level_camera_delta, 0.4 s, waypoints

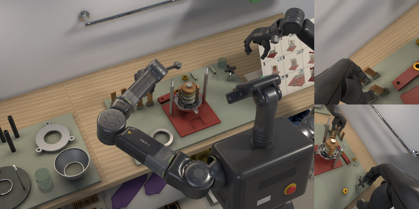R 382 1151 1311, 0 100 0, -82 0 58, 43, tips 15 18 124, 23 76 125, 6 76 125, -9 40 66, -21 39 59. L -44 1316 1283, 0 100 0, 42 0 -91, 8, tips 15 -30 124, 15 -63 125, 6 -43 74, -10 -40 66, -21 -39 60. Base. Camera 1434, -1 74 67, 100 1 0

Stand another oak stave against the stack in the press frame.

R500500500500500500499t500500500i500500500m500500500r500500500l499500500 L499514500500500500492t500494500i501505500m500500499r500500500l500500500 B500500500
